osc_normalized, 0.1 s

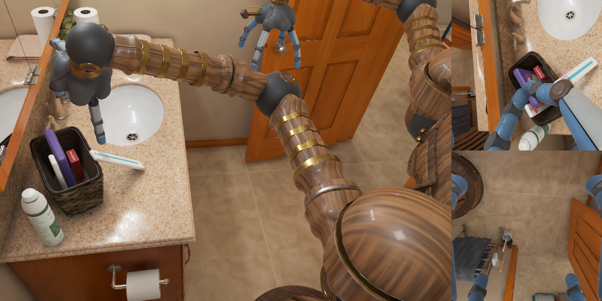R 631 -444 332, 0 0 -100, 8 -100 0, 195, tips 0 -110 179, 109 0 179, 0 109 179, -109 0 179. L 835 176 407, 62 -18 -76, -28 -96 0, 0, tips 0 9 179, 130 0 170, 0 -8 179, -133 0 169. Camera 165 550 951, 36 -60 -72, -81 -58 8

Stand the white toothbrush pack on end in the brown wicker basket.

[0.000, 0.000, 0.000, 0.000, 0.000, 0.000, -1.00, 0.000, 0.000, 0.000, 0.000, 0.000, 0.000, 0.000, 0.000, 0.000, 0.000, 0.000, 0.000, -0.002, -0.027, -0.027, 0.000, 0.002, 0.088, 0.62, 0.000, 0.078, -0.001, 0.041, 0.000, -0.029, 0.000, -0.074, -0.002, 0.000, 0.000, 0.000]
